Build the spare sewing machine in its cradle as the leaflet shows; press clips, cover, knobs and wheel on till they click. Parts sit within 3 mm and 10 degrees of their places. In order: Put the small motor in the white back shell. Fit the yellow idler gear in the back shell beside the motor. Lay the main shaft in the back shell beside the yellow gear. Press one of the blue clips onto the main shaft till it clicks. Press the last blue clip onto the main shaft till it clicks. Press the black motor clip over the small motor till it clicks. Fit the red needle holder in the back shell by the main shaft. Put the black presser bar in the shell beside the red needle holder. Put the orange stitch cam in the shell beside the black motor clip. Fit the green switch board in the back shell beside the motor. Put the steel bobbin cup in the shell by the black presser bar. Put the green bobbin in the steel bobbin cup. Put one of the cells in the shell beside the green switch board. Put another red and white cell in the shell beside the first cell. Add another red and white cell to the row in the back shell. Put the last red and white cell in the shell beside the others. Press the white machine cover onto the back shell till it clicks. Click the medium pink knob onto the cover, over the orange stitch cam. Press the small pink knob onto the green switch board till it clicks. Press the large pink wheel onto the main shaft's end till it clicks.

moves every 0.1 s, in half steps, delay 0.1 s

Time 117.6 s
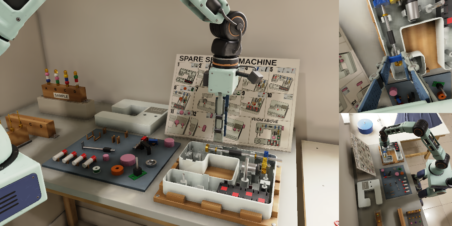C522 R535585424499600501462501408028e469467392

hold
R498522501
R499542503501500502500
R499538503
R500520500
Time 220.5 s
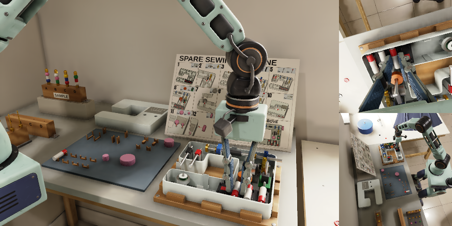C522 R536596380501600499408501539018e471465382

hold
hold
R502482499
R498464501500496500500
R480452510500482500500
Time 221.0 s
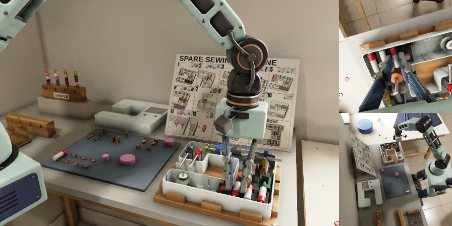C522 R536592381501600499407501537018e469463382

R459450521501464502500
R431464532501444502500
R411482541501432502503
R402494546501428502500
R405500547501426502500
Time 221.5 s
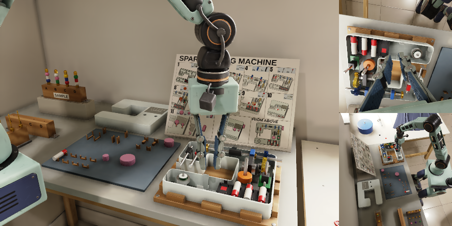C522 R517584390500600500401500485021e455452379

R408506544501424502500
R410506543501424502500
R413506542499426503500
R414506539499426503500
R414506539501426502500
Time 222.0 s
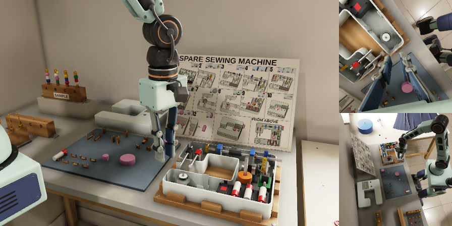C522 R492586402499600500436499423021e443446378

R416506538502426504500
R417508540502426504500
R417508540501426502500
R415506541501424502500e480494499
R413506542501424502500e486496502
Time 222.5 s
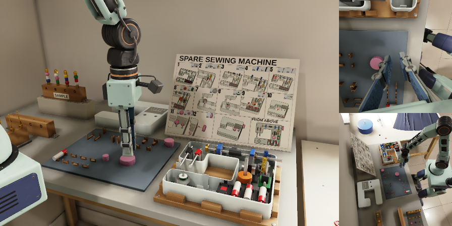C522 R467588414498600499510499401021e436444378

R412508543501426502500
R408508544501426502500
R404508546501426502500
R402508546501428502500
R402510546501436502500
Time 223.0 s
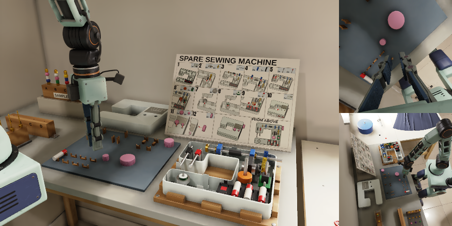C522 R443589426499600498568499427021e431444383

R404512546501442502500
R406514545503448501500
R415516541503458503500
R431518532502476504500
R453516523
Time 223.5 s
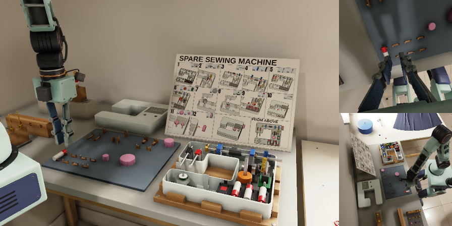C522 R419593437499600499592500462021e428447394

R477510512
hold
hold
hold
hold
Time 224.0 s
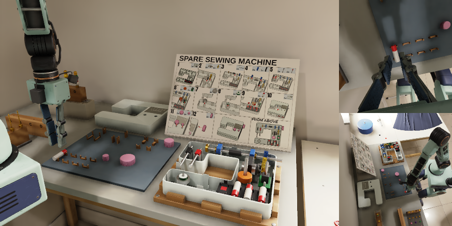C522 R416595438498600499592501461021e427448396

R500518500
R498534501
R498536501
R498528501
R499520498
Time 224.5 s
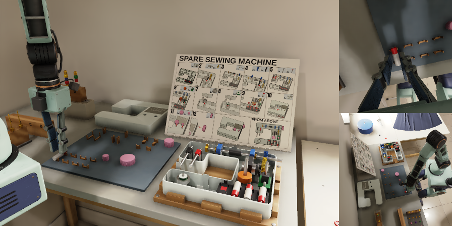C522 R416602438498600499592501461021e427452403

R500514500
hold
hold
R500500500
R500500500500500500479
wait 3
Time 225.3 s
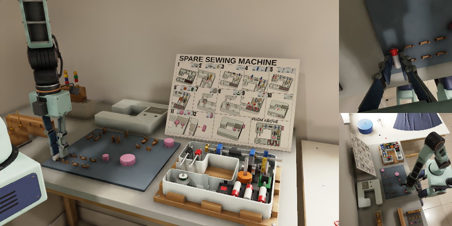C522 R416604438498600499592501461021e427453405

hold
hold
hold
hold
hold
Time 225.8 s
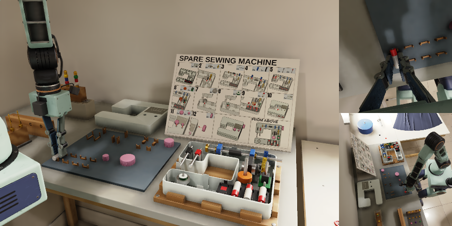C522 R416604438498600499592501461013e427453405

hold
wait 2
R500486500
R504472498
R518458491
R534452484
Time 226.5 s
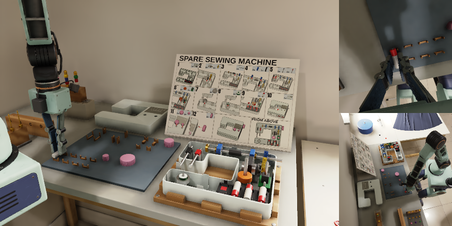C522 R417599438498600499592501461013e428449399

R561458469
R582468458
R593478453
R594486451
R595488453
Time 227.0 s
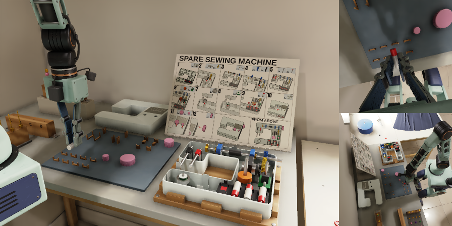C522 R437590428497600500592502461013e433444382

R595490453e522496463
R597490452e524500464
R597490452
R597490452
R595492453
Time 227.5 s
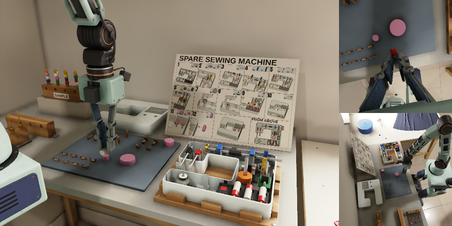C522 R463587415497600500592503461013e439444372

R596492454
R595492453
R595492453
R598492454
R598494454
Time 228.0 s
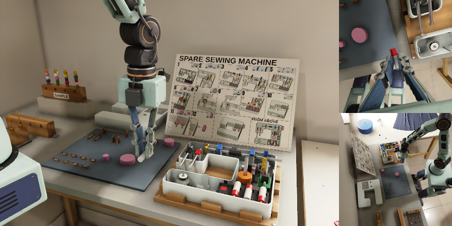C522 R489585401497600500592502461013e449447366

R596496454
R596498454e548524476
R595502457e550528475
R592506460e550532480
R584508463e547532483
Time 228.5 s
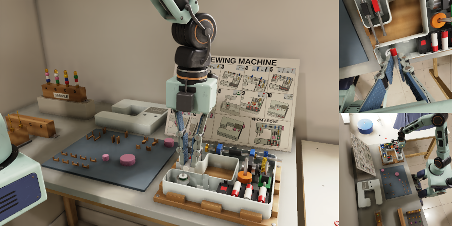C522 R516585389497600500592503461013e463454360

R568510470
R547512478
R523508488
hold
hold
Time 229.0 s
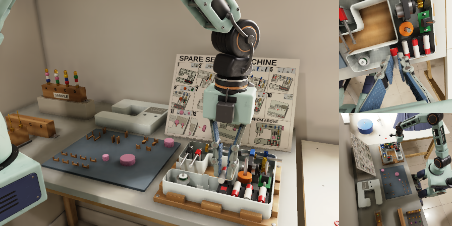C522 R530587382498600500592502461013e469459357

hold
R501520502
R501540502502500499500
R501536502
R498520501
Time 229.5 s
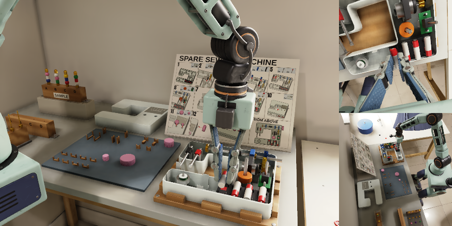C522 R530593383498600500592502462013e472462358

R498512501
R500512500
R500514500
R500516500
R500516500
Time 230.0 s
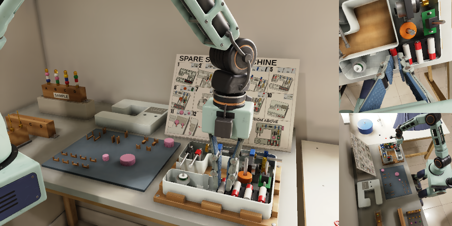C522 R529595383499600501592501461013e473463358

R500518500
R500510500
R500504500
R500502500
hold
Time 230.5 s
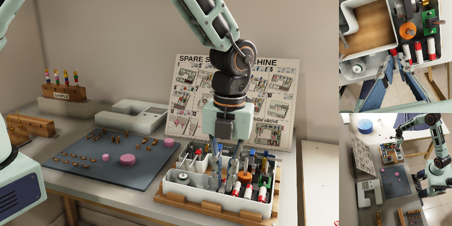C522 R530596383499600500592501461013e473463358

hold
R500502500500500500510
R500502500500500500505
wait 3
R500500500
hold
hold
R500482500
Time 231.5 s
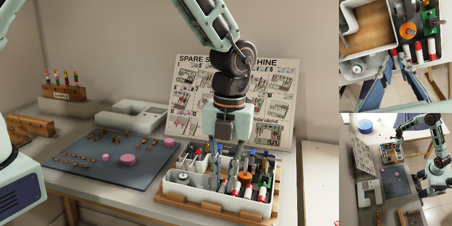C522 R530596383499600500592501461018e473463358

R499464503
R493448514
R483446533502500499500
R471458561
R459478584502502499540
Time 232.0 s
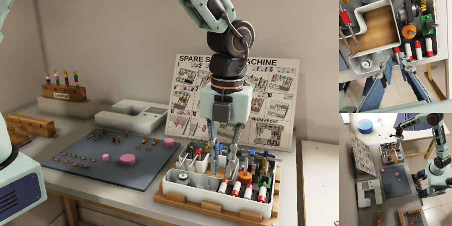C522 R527585388500600501592501461018e466457360

R454494594504502498540
R455502596506500498540
R455504596504500500540
R455504596504502500540
R454504594506502498540
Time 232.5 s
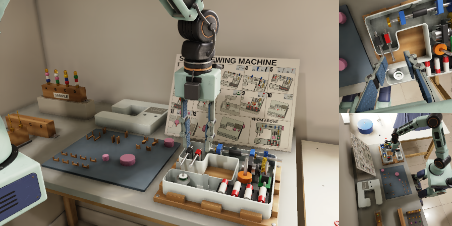C522 R515584414501600504592501460057e462455372

R454504592506500498539
R454504594506500498500e495506536
R455506596506502498500
R456504594507502497500
R453504597508500499500
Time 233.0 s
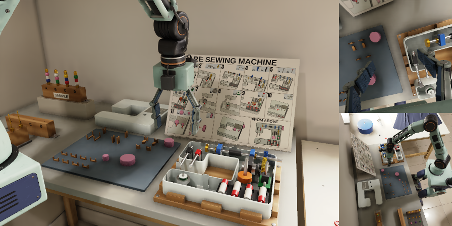C522 R502585440503600509591501459103e460456383

R454504594506500500500
R454506594506502498500
R456504594506502498500
R454504594506500498500
R454504594506500498500
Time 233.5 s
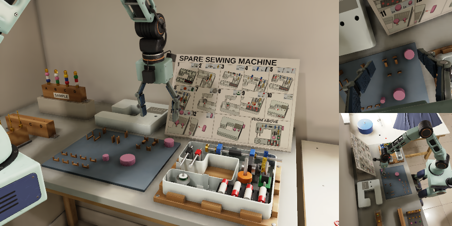C522 R489586469505599514591501458103e456461398

R455506596506500498500
R461508596506500498500
R468510597
R487516594504502498500
R507522586
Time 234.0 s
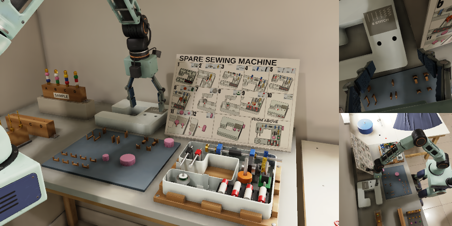C522 R479589493507598516591501458103e453471414

R521524563
R524524538
R516514517
hold
hold
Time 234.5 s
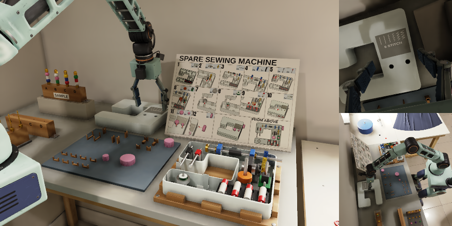C522 R484594506507598517590501457103e455480421

R499500498502500499500
hold
hold
R501528502
R501554502
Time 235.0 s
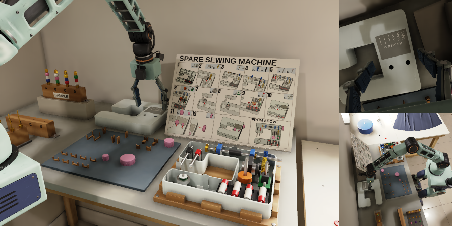C522 R484594506508598518590501457103e455481422

R499554503
R498534501
R500520500
R500512500
hold
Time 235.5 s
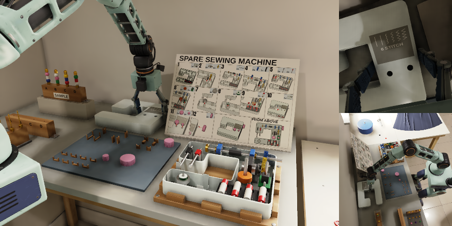C522 R483605506507598518590501457103e456485425

R500502500
R500502500500500500478
hold
hold
hold
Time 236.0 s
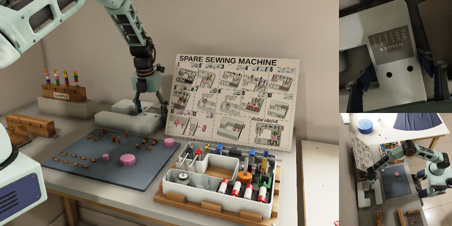C522 R484606506508598518590501457094e456486425

hold
hold
hold
hold
R500486500
R499470498
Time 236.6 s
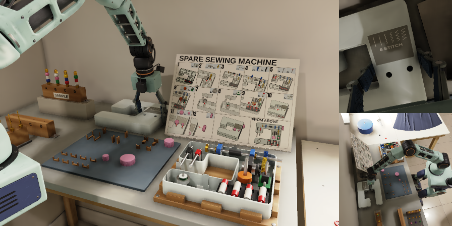C522 R483606506508598517590501457094e456485425

R493448492e501466476
R483434479e496452465
R475432454e487432451
R468436431501498502500e480422439
R468442416
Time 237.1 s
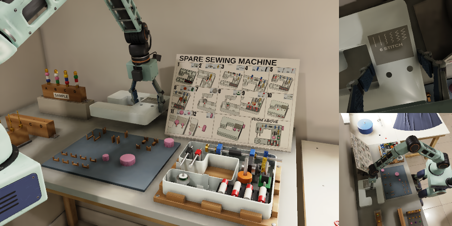C522 R478589496508598518591500458094e452470414

R472450405
R480458402
R490464402
R517470404499498503500
R541478405
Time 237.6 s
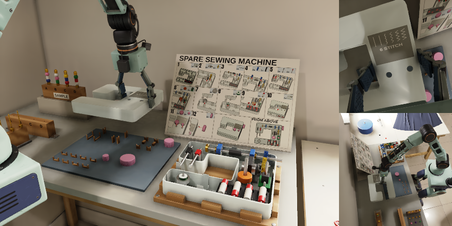C522 R474578473508598519591500458094e446453393

R561488412
R573492419
R579494423498498501500
R580496426
R581496428
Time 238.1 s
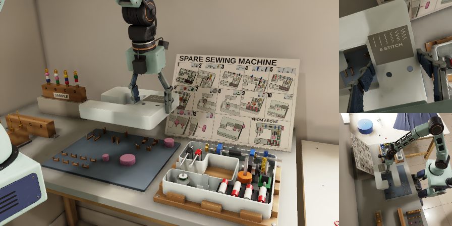C522 R494575448507598518592501460094e450450380

R580496426
R579496424500500500500
R578494427e533510459
R579494429500500500500
R580496426
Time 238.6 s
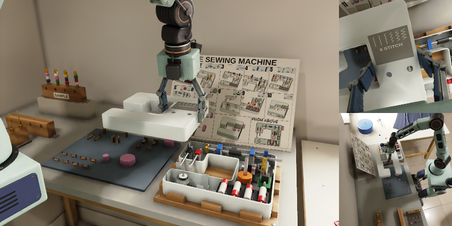C522 R514574429507598518592501461094e458452369

R578496427500498500500
R578496427
R580496426
R578498427
R577500430
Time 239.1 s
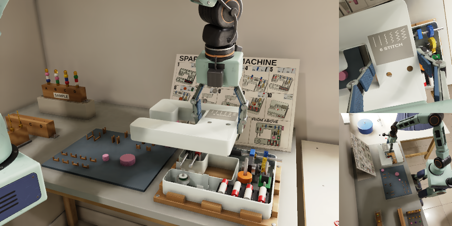C522 R536574409507598519593501462094e467458359

R569504435
R554510448500500500500
R537512463
R519506484
R505500496
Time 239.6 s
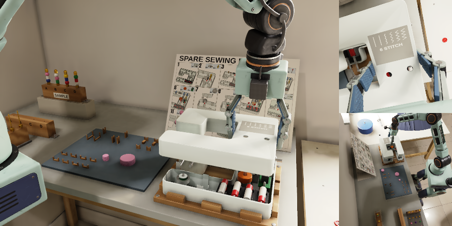C522 R551576395507598519593501462094e474464354

hold
hold
R500520500
R500542500501502502500
R500552500
